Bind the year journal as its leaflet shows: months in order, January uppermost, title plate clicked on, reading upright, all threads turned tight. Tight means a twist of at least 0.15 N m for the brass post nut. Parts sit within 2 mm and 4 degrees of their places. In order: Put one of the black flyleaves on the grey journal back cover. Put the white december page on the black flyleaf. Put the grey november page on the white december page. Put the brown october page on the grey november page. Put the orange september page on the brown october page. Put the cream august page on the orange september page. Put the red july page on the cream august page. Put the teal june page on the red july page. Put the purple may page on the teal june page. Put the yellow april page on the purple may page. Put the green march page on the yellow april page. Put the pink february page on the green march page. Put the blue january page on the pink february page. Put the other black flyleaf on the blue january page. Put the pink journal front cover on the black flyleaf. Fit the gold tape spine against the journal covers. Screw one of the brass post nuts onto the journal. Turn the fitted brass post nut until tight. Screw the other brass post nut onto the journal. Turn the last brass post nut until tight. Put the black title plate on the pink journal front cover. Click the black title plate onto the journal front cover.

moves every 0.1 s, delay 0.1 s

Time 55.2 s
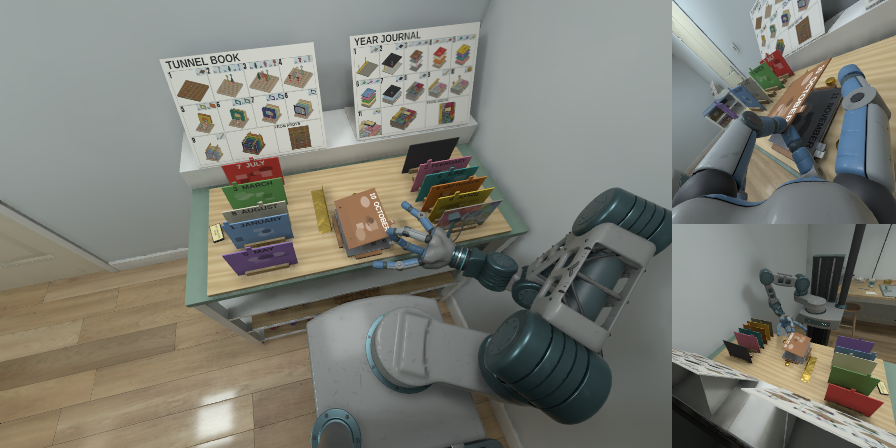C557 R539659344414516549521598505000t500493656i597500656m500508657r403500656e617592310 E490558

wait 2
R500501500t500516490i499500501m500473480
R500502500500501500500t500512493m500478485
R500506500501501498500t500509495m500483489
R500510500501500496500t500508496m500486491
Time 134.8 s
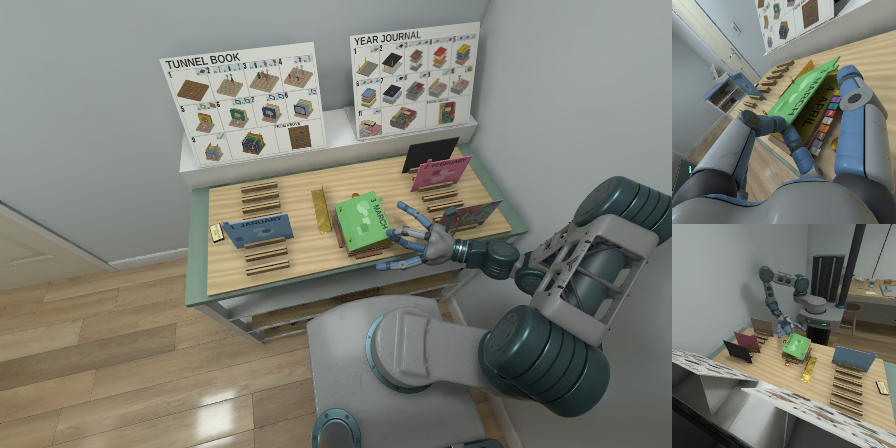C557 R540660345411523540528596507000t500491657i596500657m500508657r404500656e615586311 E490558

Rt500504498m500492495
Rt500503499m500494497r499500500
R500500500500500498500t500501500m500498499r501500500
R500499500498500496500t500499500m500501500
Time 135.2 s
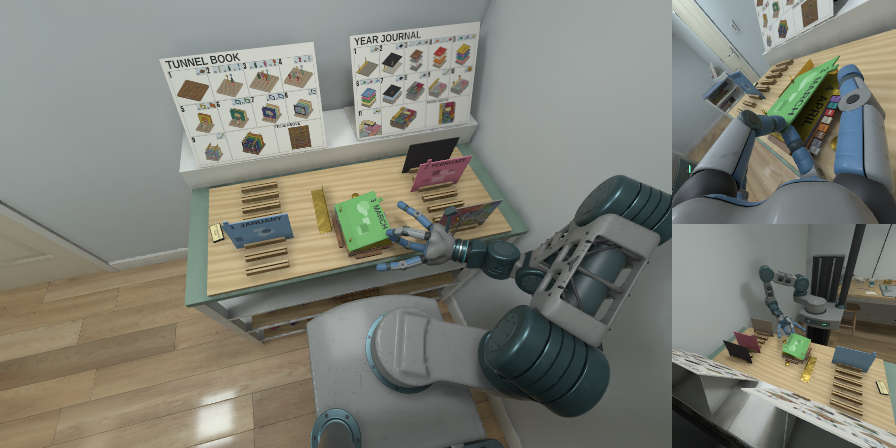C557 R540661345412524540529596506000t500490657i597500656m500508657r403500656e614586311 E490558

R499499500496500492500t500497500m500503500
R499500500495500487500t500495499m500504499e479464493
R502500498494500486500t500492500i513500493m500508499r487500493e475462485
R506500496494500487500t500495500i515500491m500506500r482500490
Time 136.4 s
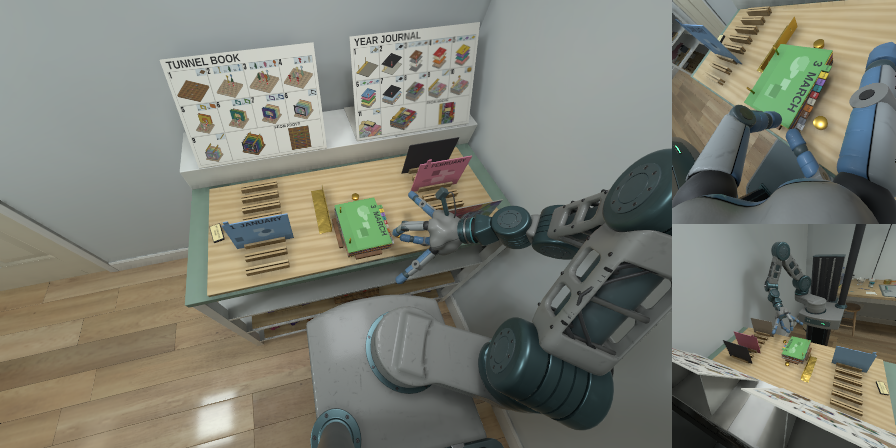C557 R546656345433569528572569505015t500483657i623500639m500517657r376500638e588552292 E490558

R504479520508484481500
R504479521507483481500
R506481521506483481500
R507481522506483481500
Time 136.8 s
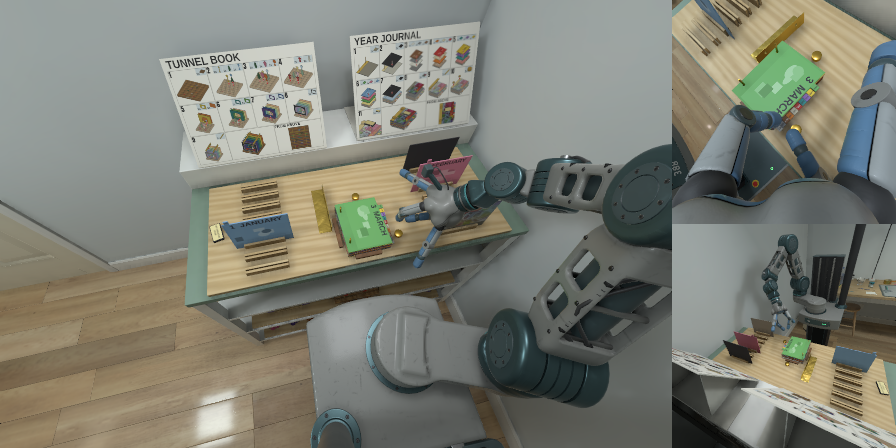C557 R548647354449583522584544531015t500483657i624500638m500517657r376500638e581547288 E490558

R510482523506483481500
R512482524505482481500
R516483526503481482500
R521485529502481482500
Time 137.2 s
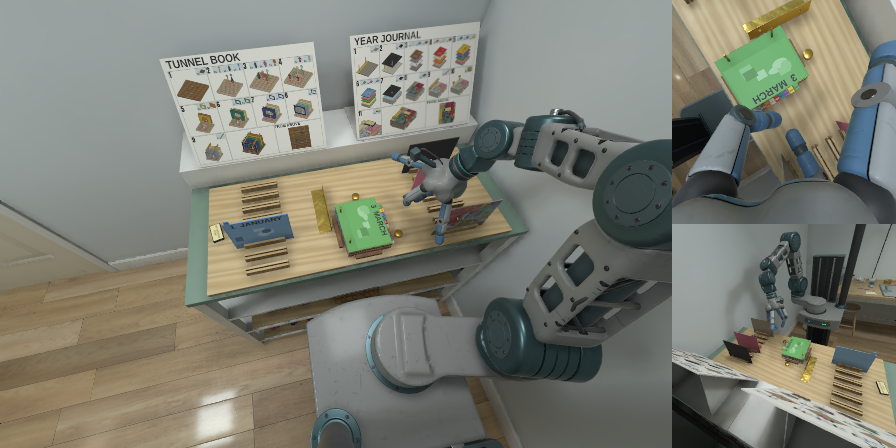C557 R554639364468593517581518555015t500483657i624500638m500517657r376500638e578546291 E490558

R529489533499480483500
R536491535496479485500
R543494537494478487500
R546497538495477489500
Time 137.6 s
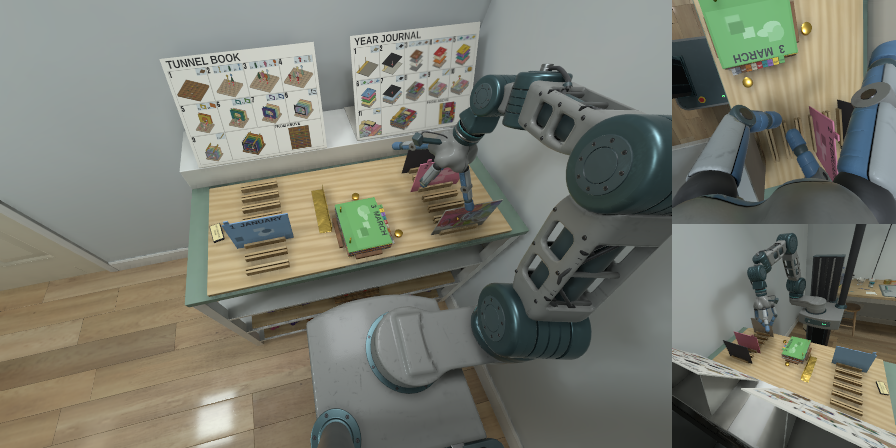C557 R568634377486599508563503578015t500483657i624500638m500517657r376500638e578549306 E490558

R545498536496476492500
R542498533498475495500
R538498530499474498500
R535498527500474501500e517521530
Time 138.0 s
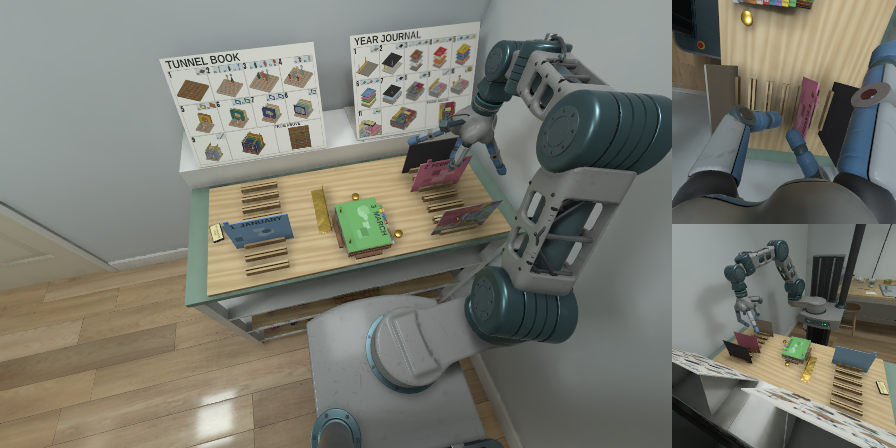C557 R586632391494600499531503595015t500483657i624500638m500517657r376500638e582556323 E490558

R533499525502474503500
R532502523502475504500
R528507521502477504500
R522514519501480503500
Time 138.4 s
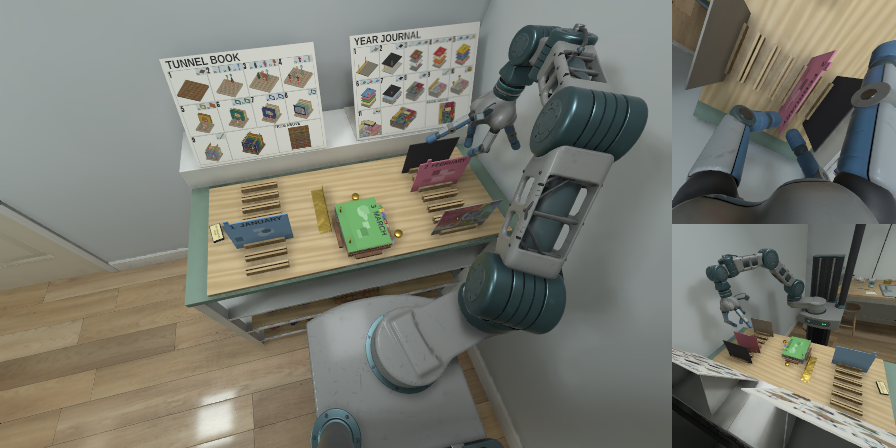C557 R600632402490599498494501600015t500483657i624500638m500517657r376500638e590564337 E490558

R513523510501488502500
R504529503
R500526499
R498520499
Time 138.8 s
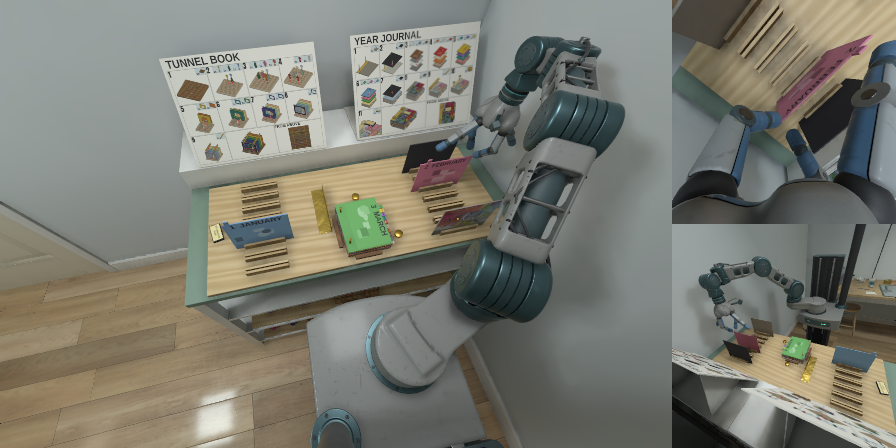C557 R604642405488599497479500598015t500483657i624500638m500517657r376500638e594572340 E490558

R498511500
R500503500
hold
hold
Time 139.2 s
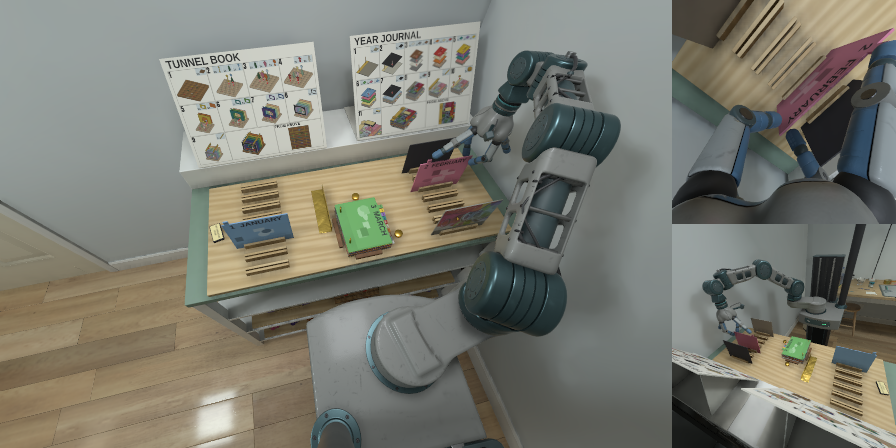C557 R604646405488599498479500598015t500483657i624500638m500517657r376500638e594573339 E490558

R500500500t500504500m500496500
hold
Rt500504500m500496500
Rt500504500m500495500
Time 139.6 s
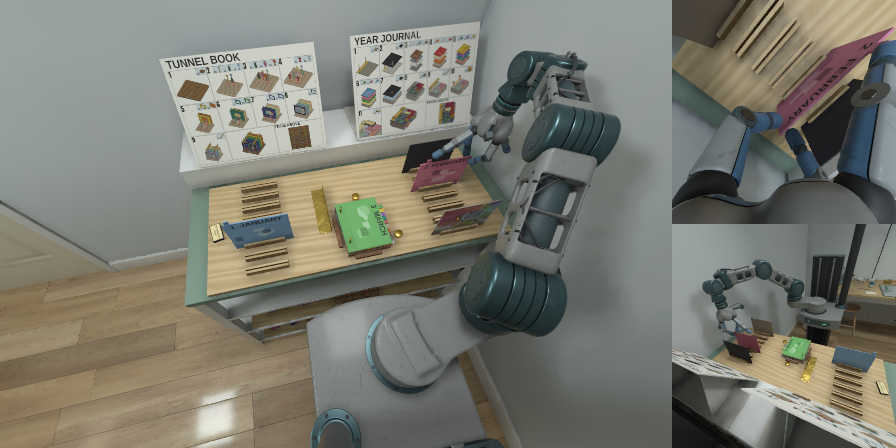C557 R604646405488599498479500598009t500486657i624500638m500514657r376500638e594573339 E490558

Rt500504500
Rt500504500m500495500
Rt500504500m500495500
Rt500501500m500499500
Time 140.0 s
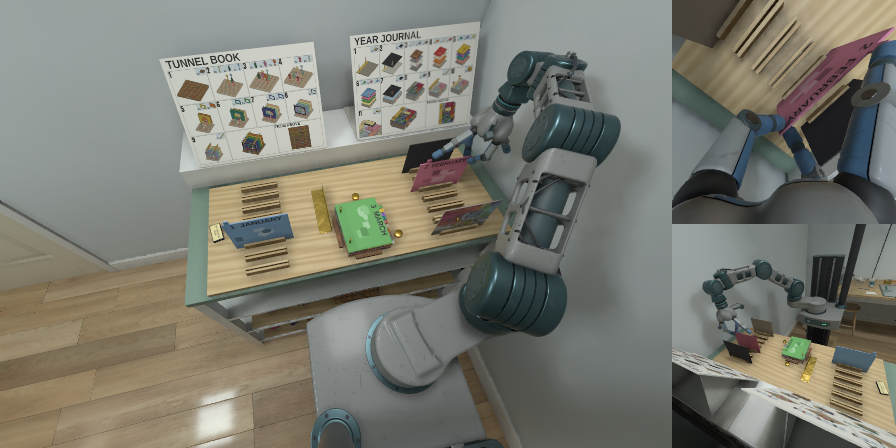C557 R604646405488599498479500598001t500490657i624500638m500510658r376500638e594573339 E490558

R499499500i499500501m500499499r501500501
R495494499500500499500e498500497
R490488498500500497500r502500502
R484482496501500495500i499500501
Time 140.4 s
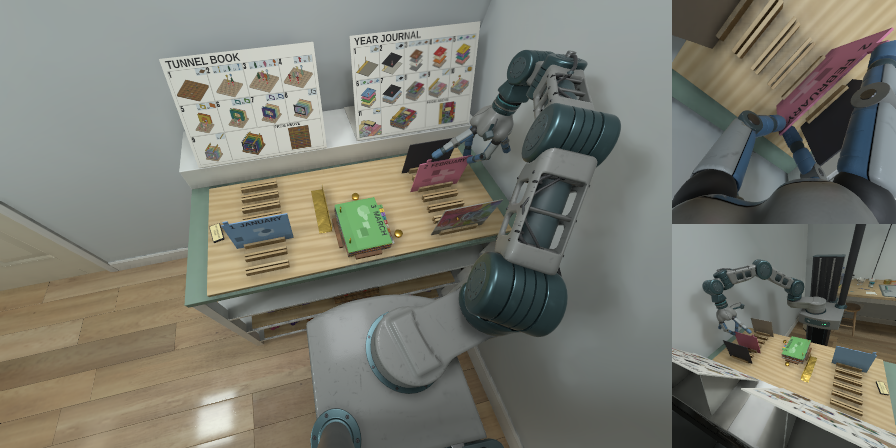C557 R603644405489599498479500598001t500490658i623500639m500510658r377500639e593573338 E490558

R479479495501499494500
R474477494501500494500i499500501
R470477494501500494500e480520487
R466479493502500493500
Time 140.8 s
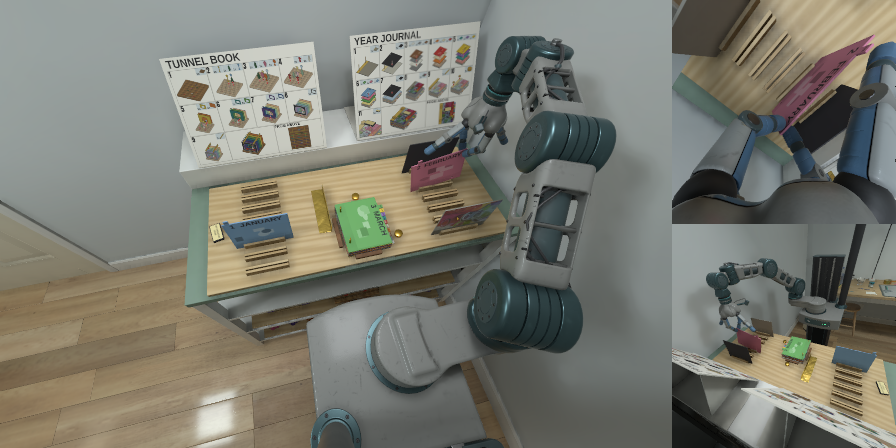C557 R593635403498600500479500598001t500490658i622500640m500510658r378500640e585575332 E490558

R465483491501500493500
R467488492501500494500
R470491494501500494500e486504500
R475493494500500495500e489495501
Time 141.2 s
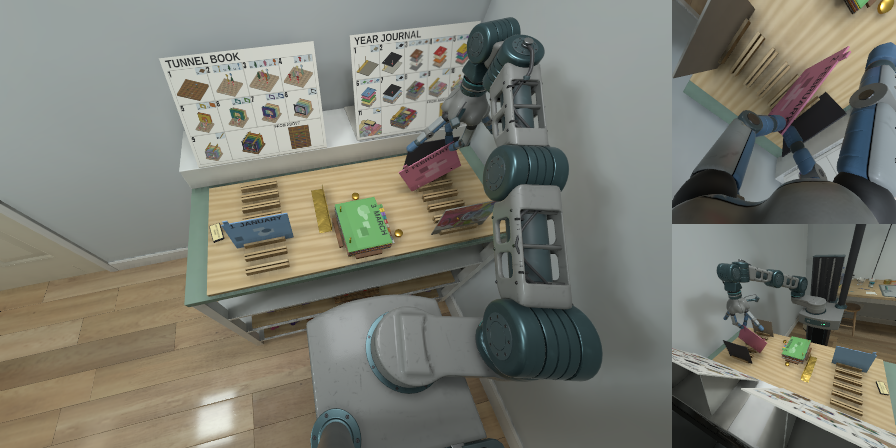C557 R579628400508600502479499598001t500490658i622500640m500510657r378500640e578586331 E490558

R481496496500499497500e491495502
R490499498
hold
hold
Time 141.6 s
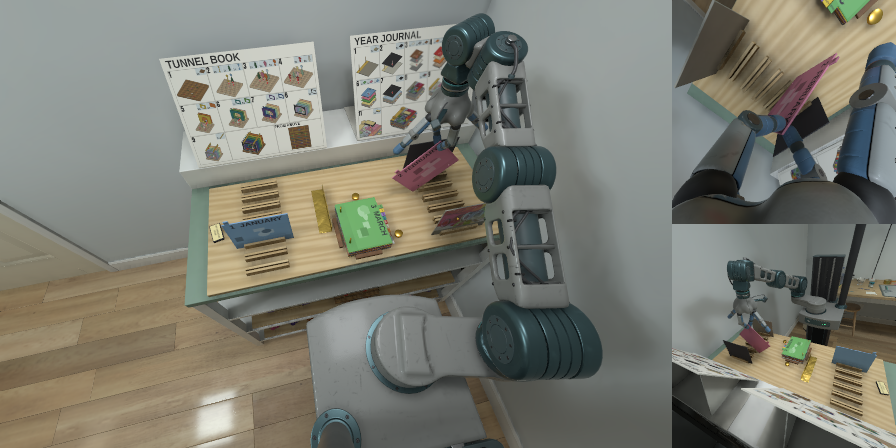C557 R573626398512599503478500598001t500490658i622500640m500510657r378500640e576585332 E490558

hold
R494491499t500503498m500496498
R489483497500501501500t500511493i498500501m500483490r502500502
R483486496499502505500t500520486i496500504m500470478r504500504
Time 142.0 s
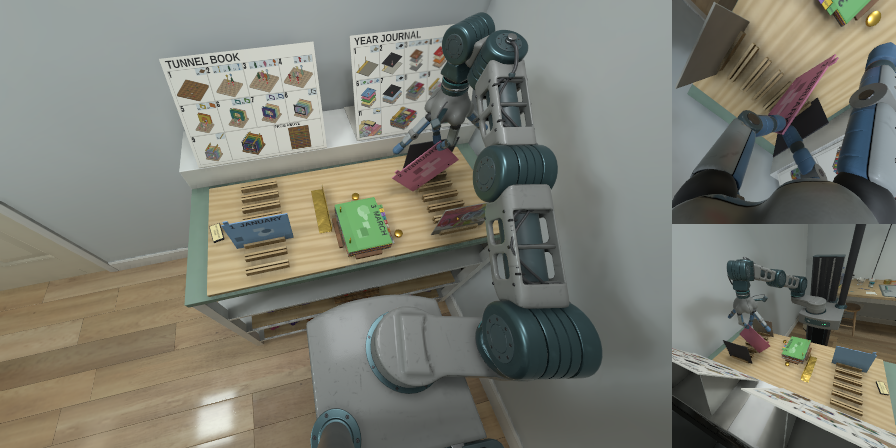C557 R571624398512599503478500598000t500491657i622500640m500510657r378500640e574582331 E490558

R481494495499504509500t500526481i493500505m500462468r507500506
R483497494499505509500t500524482i493500505r508500506
R487496494500505507500i493500505r507500506
R487496494501505505500i493500505r506500504
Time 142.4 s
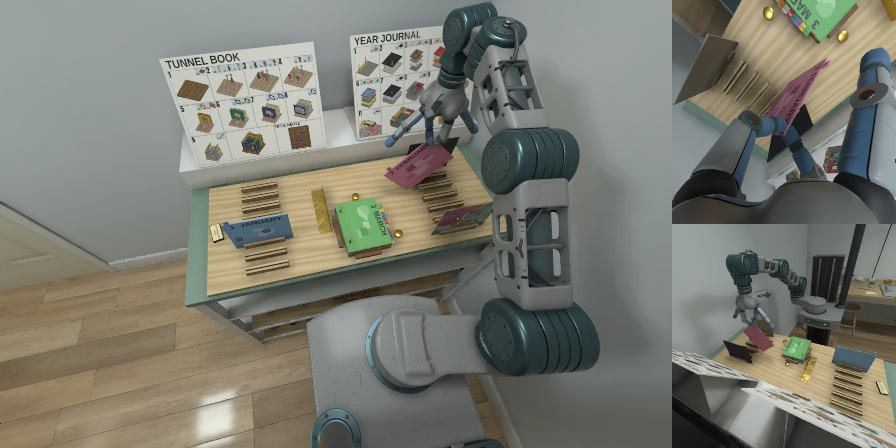C557 R564621396500600501484499599000t500493655i615500646m500508656r385500646e572564324 E490558

R486498492500506505500i493500505r507500505e502467491
R486499492500506506500t500523483i493500505r505500503e502479494
R484498492500507506500i493500504m500463468r505500503e501485495
R475494488500511510500i493500504r502500501e501486493
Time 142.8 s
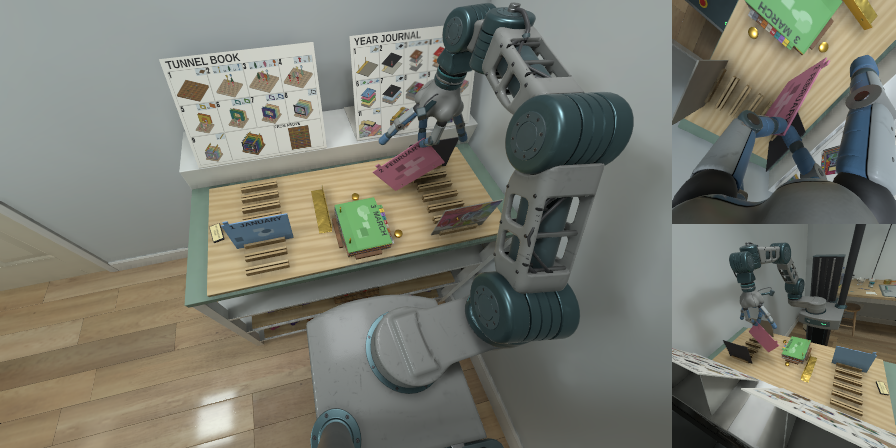C557 R557620393493600503493497600000t500493655i607500651m500508656r392500651e573554321 E490558

R464490482500515514500r503500502
R463492478498517516500i495500503r504500502
R469497477496518517500
R478503477494517518500
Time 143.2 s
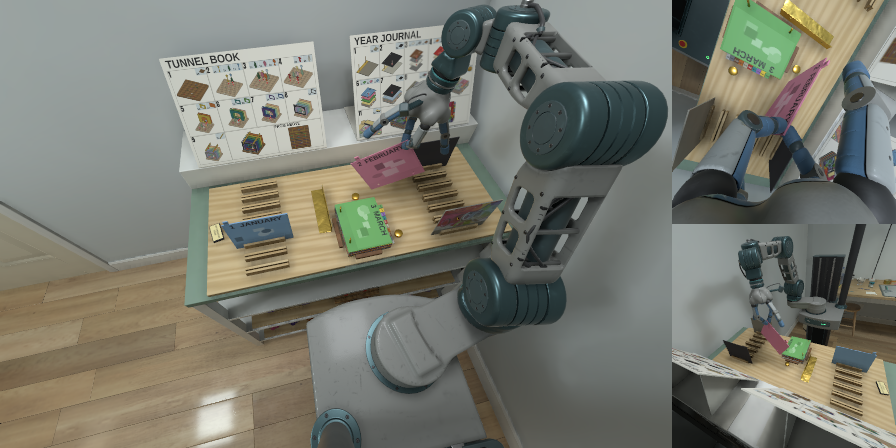C557 R543617386475597506516498599000t500493655i601500655m500508656r396500653e573548315 E490558

R485506477494516519500i499500500r503500501
R490509478493515519500
R494512479492515519500r504500502
R497515480491515519500i498500501r504500502
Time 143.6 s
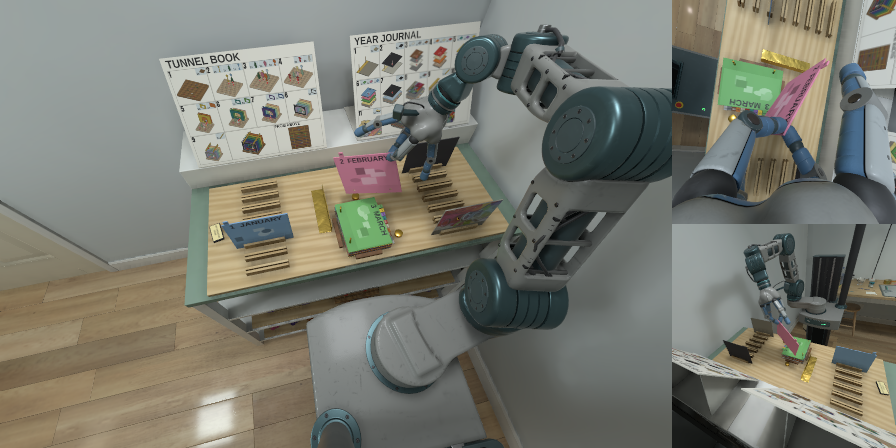C557 R536619377452588507538514592000t500493655i599500655m500508656r400500654e576547308 E490558

R500516479491514519500
R503517479491513519500
R504518480491513519500
R505519480491513519500
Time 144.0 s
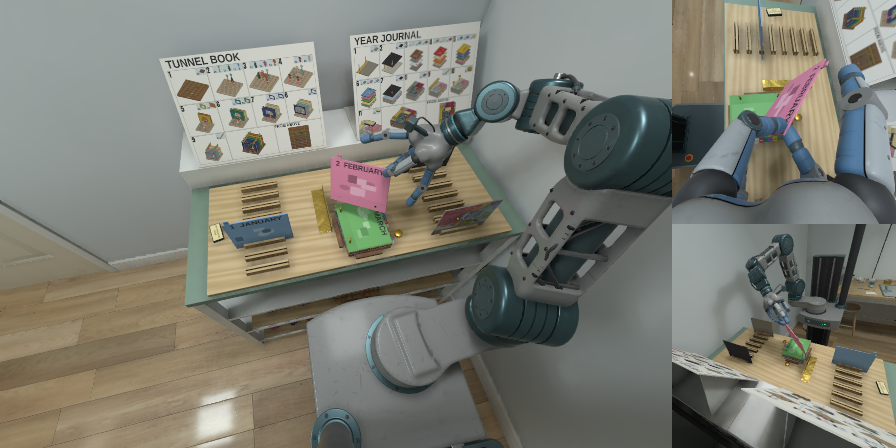C557 R535626368431572509549537579000t500493655i597500656m500508656r403500656e582548306 E490558

R506519480490513519500
R506520480490513519500e524516505
R506520481490513518500e525518506
R506520480490512518500e527521508
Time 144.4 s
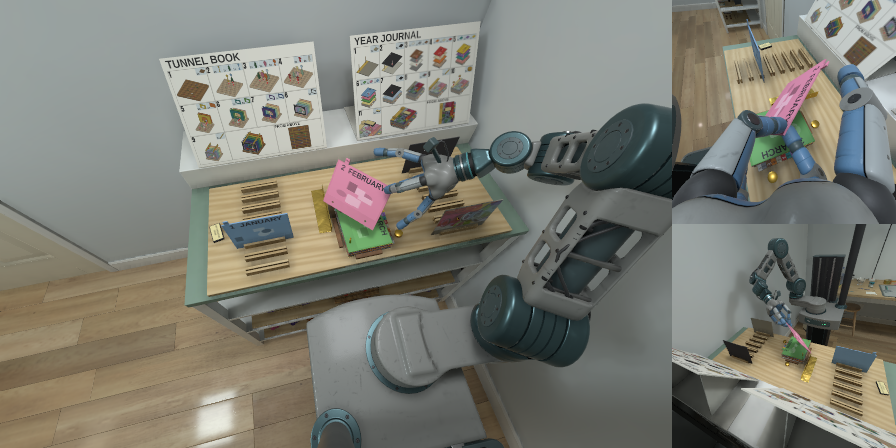C557 R536634360416552515549561562000t500493655i597500656m500508656r403500656e592554307 E490558

R505520482489513517500e527525509
R504520482488513517500
R504519482488513517500
R504519483487513516500
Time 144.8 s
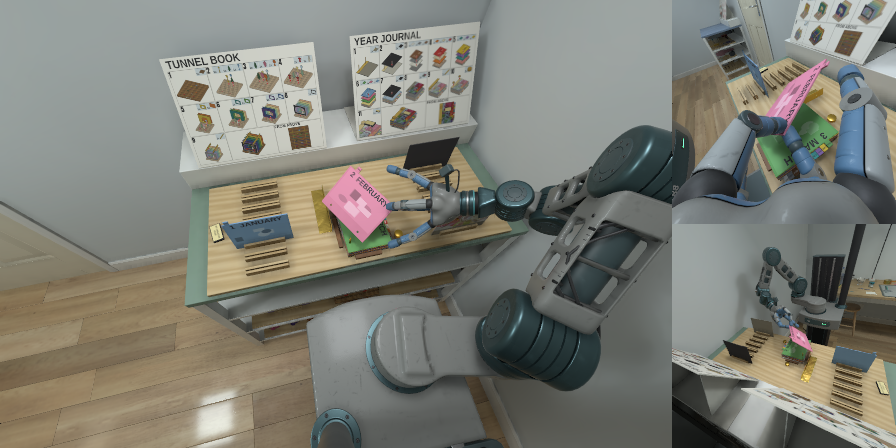C557 R538642352409533526541581542000t500493655i597500656m500508656r403500656e604566311 E490558

R504518485487512515500
R503517487487511513500e521533498
R502515490487510511500
R501512492488508509500
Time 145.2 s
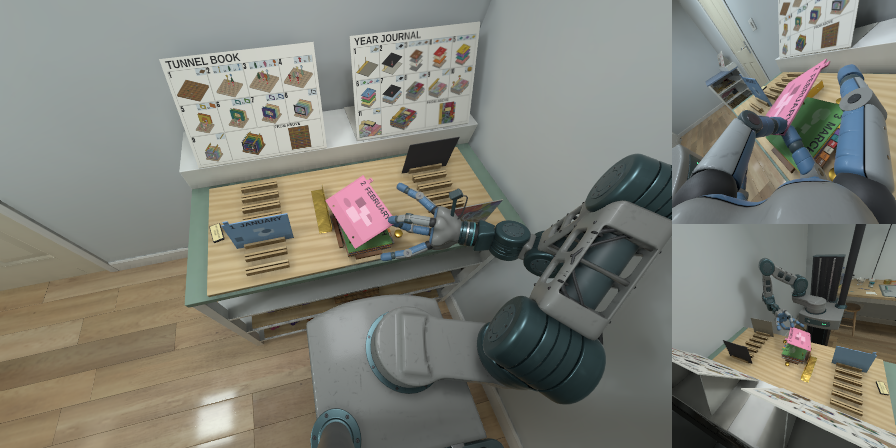C557 R539649347409519537527594518000t500493655i597500656m500508656r403500656e613580311 E490558

R500509495489506507500
R500505498493504503500
hold
R500500500500500500500
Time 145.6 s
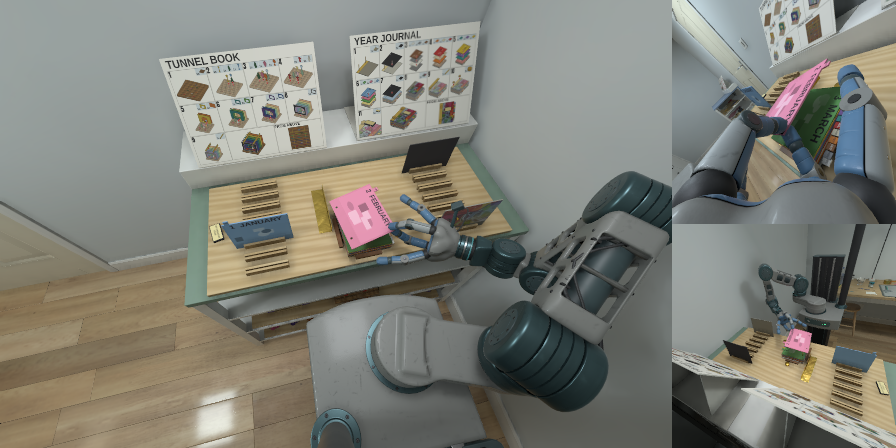C557 R540652345411517543520598504000t500493655i597500656m500508656r403500656e616583311 E490558

hold
Rt500523484m500462467
hold
R500502499501503500500
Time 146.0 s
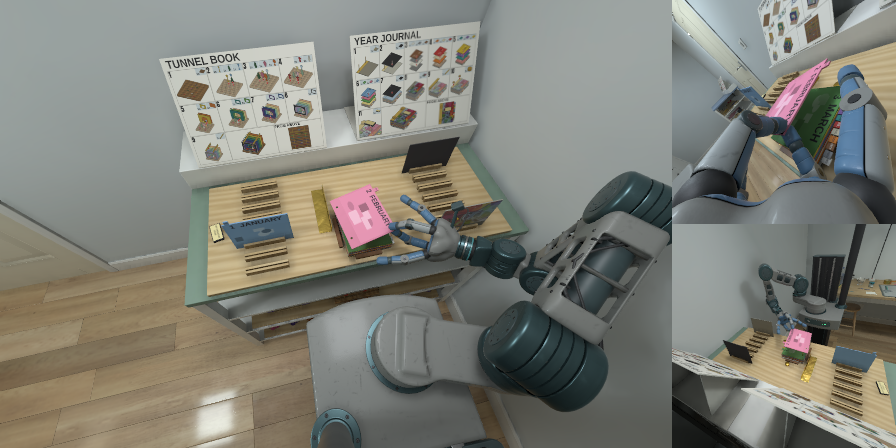C557 R540652345411517542520598504000t500493655i597500656m500508656r403500656e616584311 E490558

R499505499501506499500
R499506499501508499500
R499507499502508499500
R500507499
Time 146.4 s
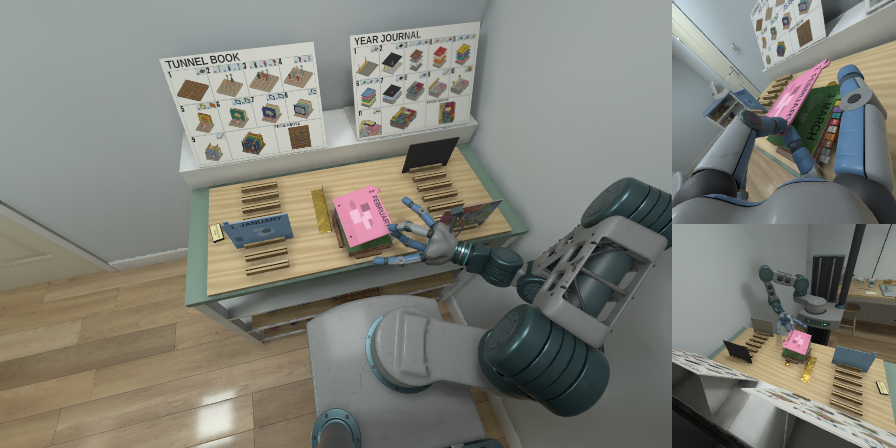C557 R539655345416517552522597504000t500493655i597500656m500508656r403500656e617588310 E490558

R500506500
R500505500
R500505500
R500505500
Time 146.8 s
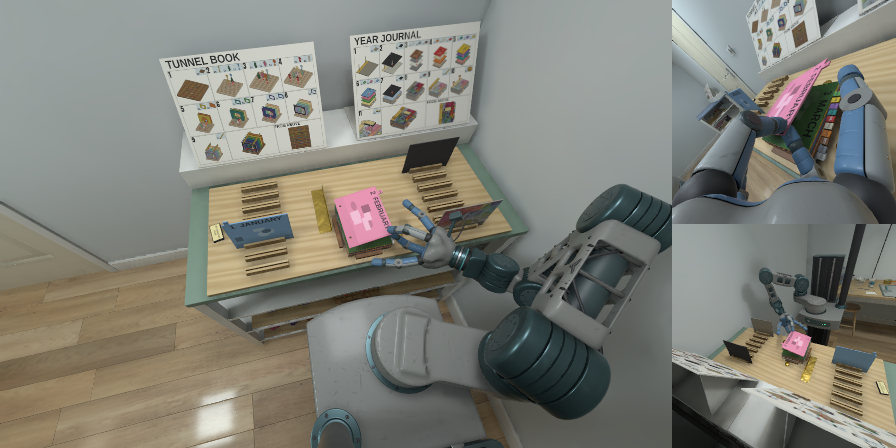C557 R539657345417517553522597504000t500493655i597500656m500508656r403500656e618591310 E490558

R500505500
hold
hold
hold
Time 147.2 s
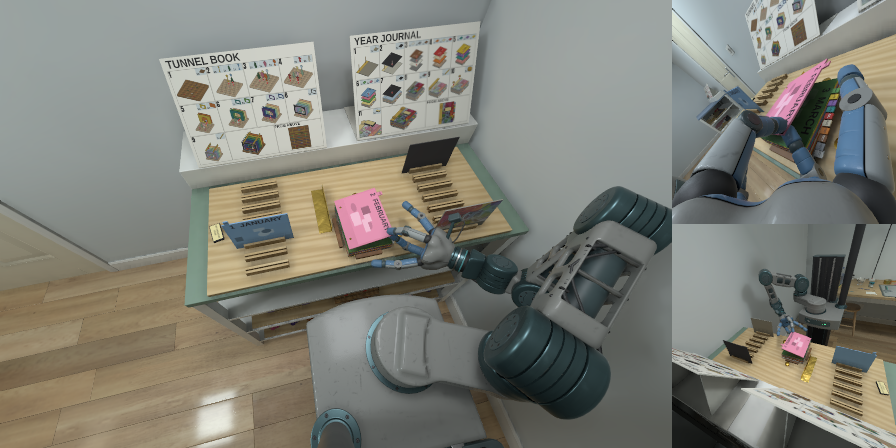C557 R539658345417517553522597504000t500493655i597500656m500508656r403500656e618592310 E490558

R500501500500501500500t500520486m500464470
R501503501500501499500t500515491i499500500m500471478r501500500
R501505501500501498500t500510494m500478485
R500506501500500497500t500507497m500483489
R500504500501500497500t500505497m500486491
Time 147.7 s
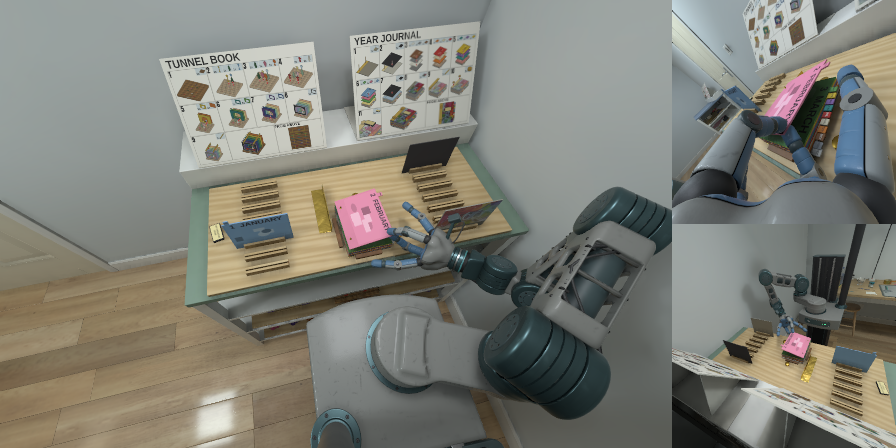C557 R540660345418518554524597504000t500492656i596500656m500508656r404500656e618592311 E490558

Rt500504498i501500500m500488493r499500500
Rt500504498m500490494
R500500500t500503499m500492495
R500500500499500500500t500502499m500494496
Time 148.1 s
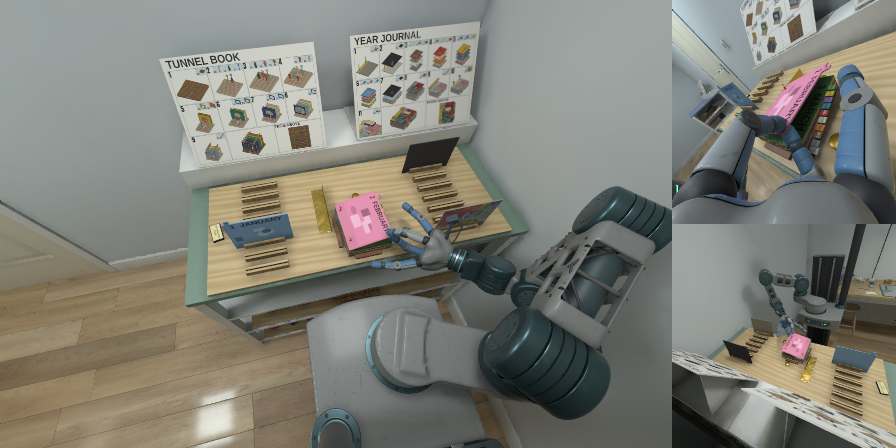C557 R540661345418520554526596505000t500490657i597500656m500508656r403500656e618592310 E490558

R500500500499500498500t500501500m500498499
R500500500498500496500t500499500m500501500
R499499500495500492500t500497500m500503500e484470496
R499498500492500489500t500495500m500504500e475456493
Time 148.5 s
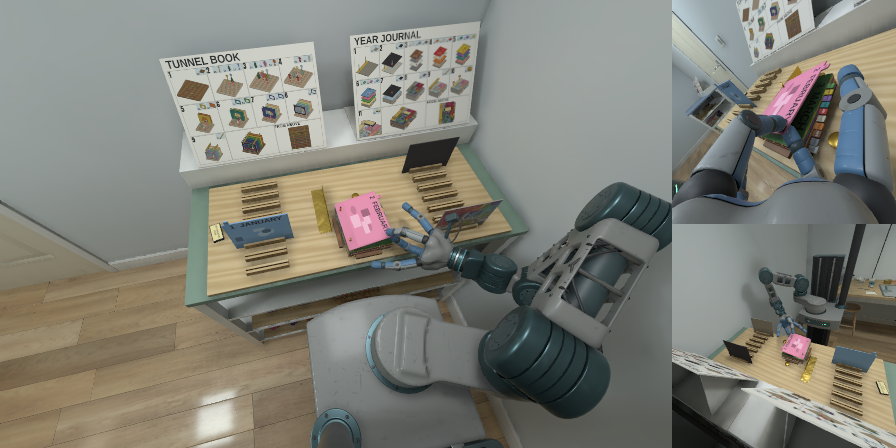C557 R540661345419527553532595501002t500489657i597500656m500510657r403500656e615586310 E490558

R502497497492500487500t500493500i513500493m500507500r487500493e473453485
R506497496492500488500t500495500i515500491r484500491
R508498494493500490500i515500491r483500490e479466481
R508499494494500491500t500499501i513500491r486500490e481472480
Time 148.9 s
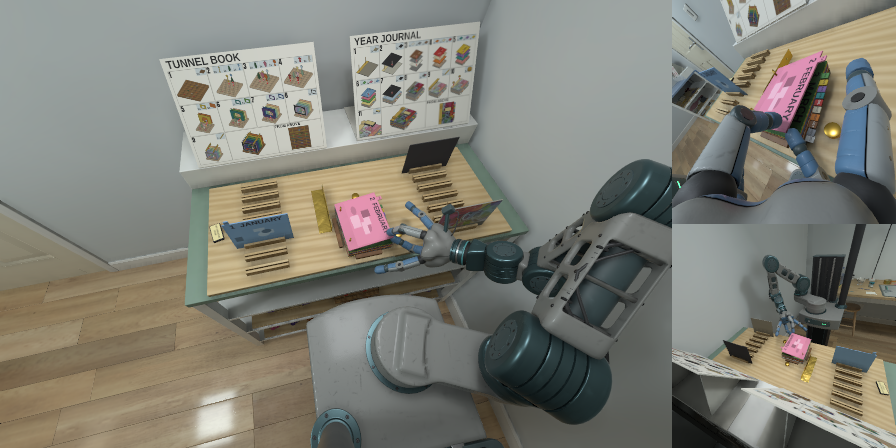C557 R542661343425546548547588490015t500483657i610500649m500517657r389500649e605568303 E490558

R508499493495499491500i513500490r489500492e482475480
R504497497496498492500i511500491e481478484
R488488511503490493500r494500495e475483494
R471480523510481495500r496500496e471491501
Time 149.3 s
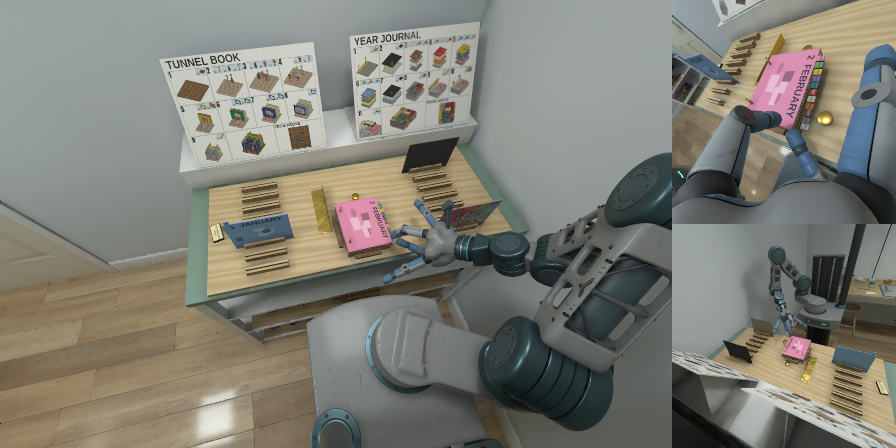C557 R542658344429556543558581491016t500482658i622500640m500517657r379500641e596559298 E490558

R462478525512477495500e472495509
R459480519513476495500e475494512
R458483513513476494500
R457486508513477494500
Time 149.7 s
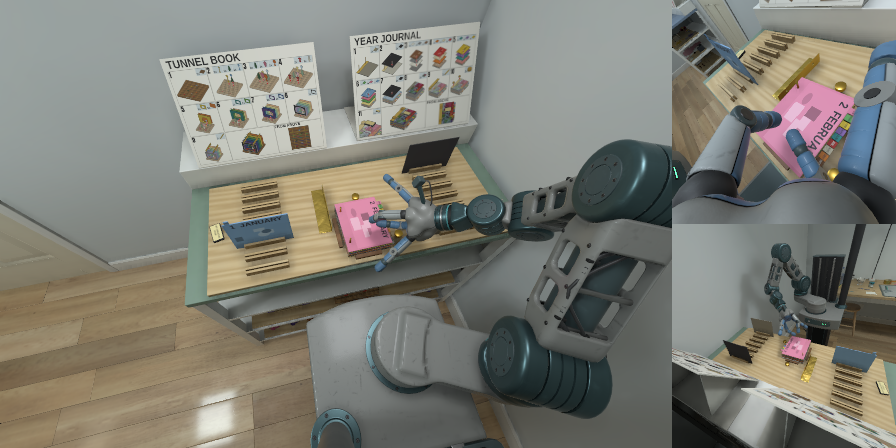C557 R525650352421556526561574527016t500482658i624500638m500517657r376500638e585557302 E490558

R457487503513477494500
R457489500513477494500
R458490499513477494500
R459490499514477494500
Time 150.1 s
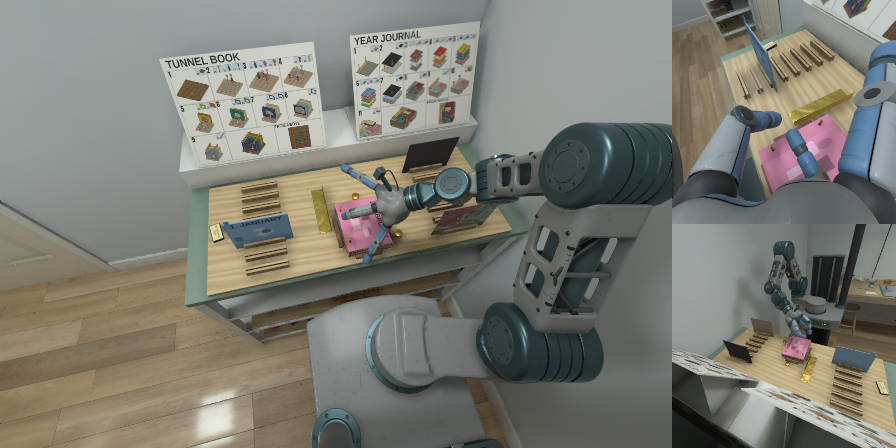C557 R506645352421560509553560560016t500482658i624500638m500517657r376500638e575554308 E490558

R461489499514478494500
R463489500514478494500
R465488501514478494500
R468489502515478494500
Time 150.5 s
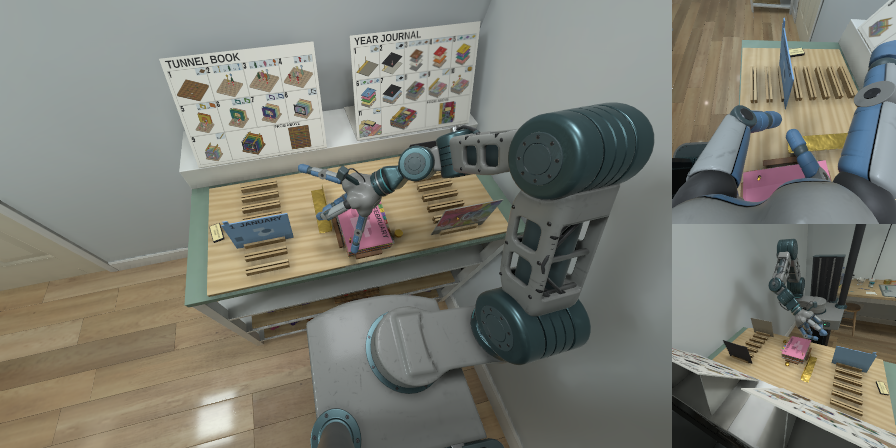C557 R490641352426567496533541585016t500482658i624500638m500517657r376500638e566552312 E490558

R472488503515478494500
R475488503515478494500
R476489504515478495500
R477490504515478495500
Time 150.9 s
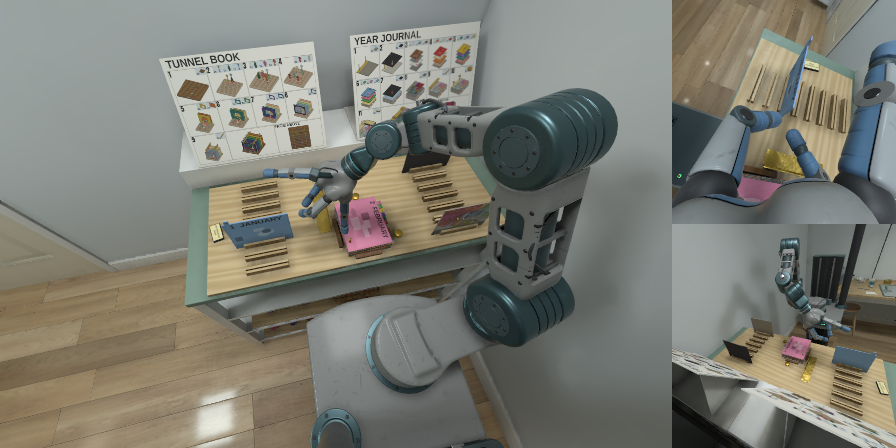C557 R479636353435575489504518598016t500482658i624500638m500517657r376500638e559552316 E490558

R478495504514480495500
R479502503513483496500
R482515501508489498500e485510507
R486526499e486512509
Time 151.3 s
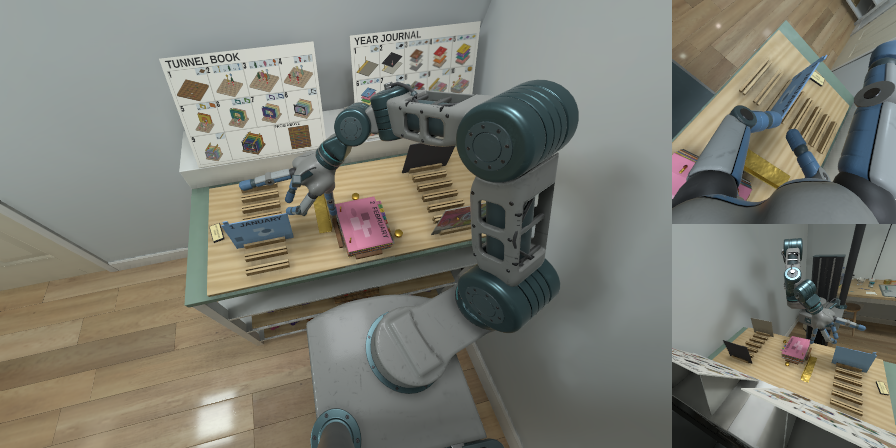C557 R471637354443581487479501598016t500482658i624500638m500517657r376500638e552554319 E490558

R491527498501499500500
R494522499
R497511498
hold
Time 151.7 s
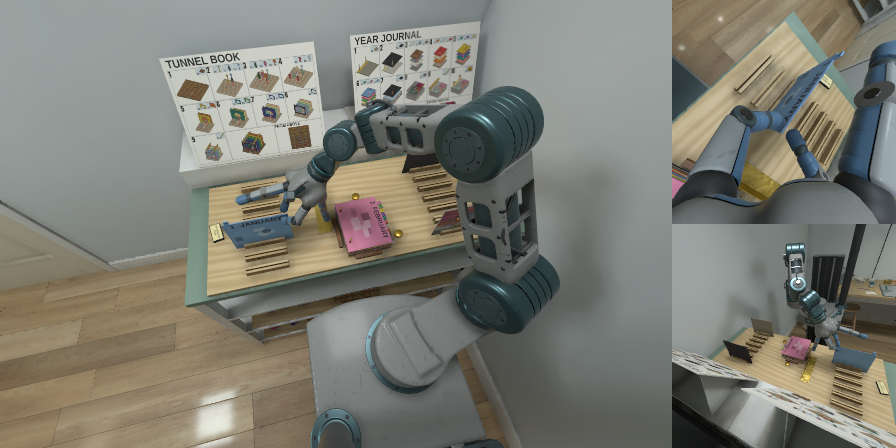C557 R468646353443581487478500598016t500482658i624500638m500517657r376500638e548557323 E490558

R500500500
hold
Rt500506500m500496501
hold
Rt500506500
